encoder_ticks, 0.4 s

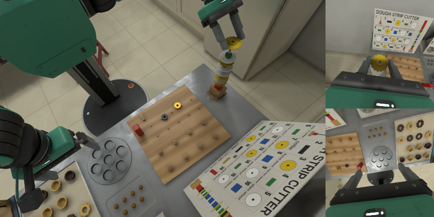R joints 106 27 -88 89 -76 99 -116, 603 -92 1047, 0 0 -100, 0 -100 0, 110. L joints 94 86 -75 119 73 -65 -145, 581 455 1065, 75 -3 -66, -4 -100 0, 52. Torso joints 530. Camera 816 95 1457, -42 15 -90, 57 81 -13
3256,2352,1045,3063,1188,3177,727,110,3116,3022,1194,3406,2877,1308,397,52,530

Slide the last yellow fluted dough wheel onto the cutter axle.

3256,2352,1045,3063,1188,3177,727,110,3096,3029,1184,3414,2858,1332,407,42,530
